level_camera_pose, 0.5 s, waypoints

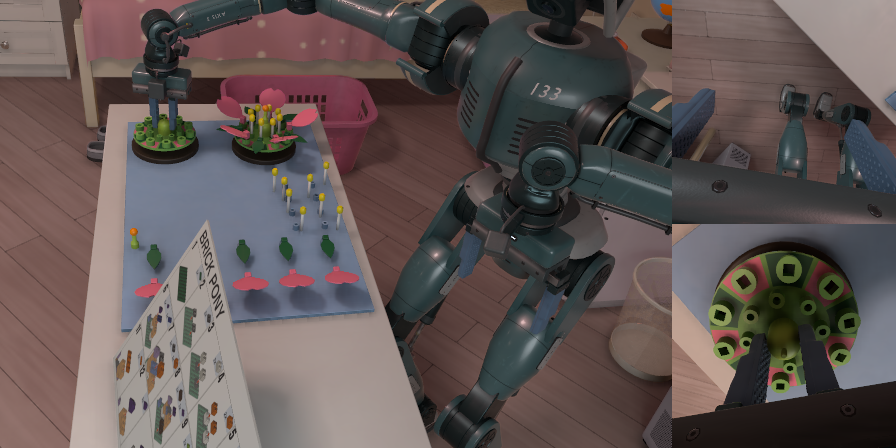R -287 789 1323, 0 100 0, 100 0 -9, 25. L 272 600 656, 0 100 0, -64 0 77, 110. Base. Camera 858, 6 61 79, 99 -10 0
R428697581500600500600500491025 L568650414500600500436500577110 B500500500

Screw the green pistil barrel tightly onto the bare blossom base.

R428697581500600500562500422040
